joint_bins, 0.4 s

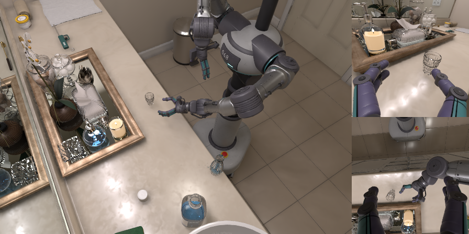R joints 152 -1 54 88 -23 -75 -33, 275 18 251, 0 0 -100, 0 100 0, 83, tips 0 -50 96, 8 49 97, -8 49 97. L joints 105 19 38 108 -33 49 56, 421 -5 87, 73 -65 -21, -66 -75 1, 57, tips 0 34 96, 8 -34 97, -8 -33 97. Torso joints 290. Camera 683 546 918, -28 -48 -83, -86 50 0

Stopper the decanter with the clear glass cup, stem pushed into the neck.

128 128 128 128 128 128 128 255 128 128 128 128 128 128 128 128 128 117 119 141 104 83 97 153 173 128 128 128 128 128 128 128 128 128 128
